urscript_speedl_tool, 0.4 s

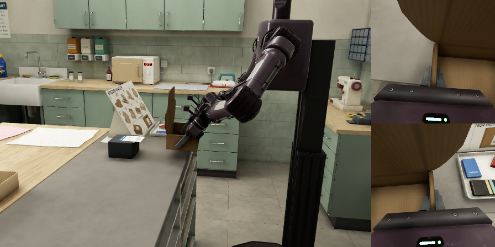R -8 438 1531, -67 74 7, 10 -1 100, 8. L -22 444 1321, -66 75 6, 10 1 99, 9. Base. Camera 517, 0 26 97, 100 -2 0

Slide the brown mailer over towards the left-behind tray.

speedl(in_tool([0.000, 0.000, 0.000, 0.00, 0.00, 0.00]), a=5) # right
rq_move(245) # right
speedl(in_tool([0.000, 0.000, 0.000, 0.00, 0.00, 0.00]), a=5) # left
rq_move(255) # left
set_base([-0.002, -0.195, -0.001])
